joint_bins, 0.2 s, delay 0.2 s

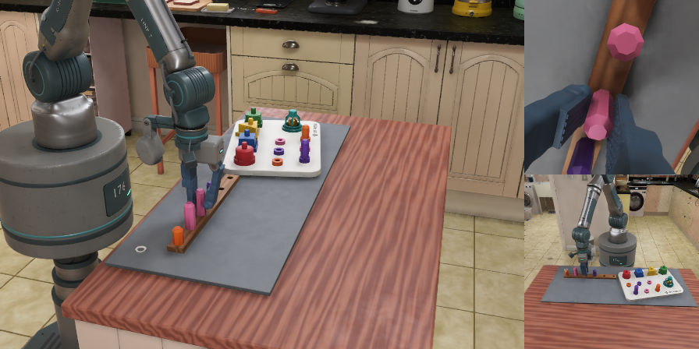R joints 29 28 115 0 37 -117, 456 -230 47, 0 0 -100, -100 4 0, 20. Torso joints 164. Base. Camera 858 -1307 669, -21 87 -44, 97 23 0

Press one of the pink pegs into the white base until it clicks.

128 124 127 128 133 128 0 128 128 128 128
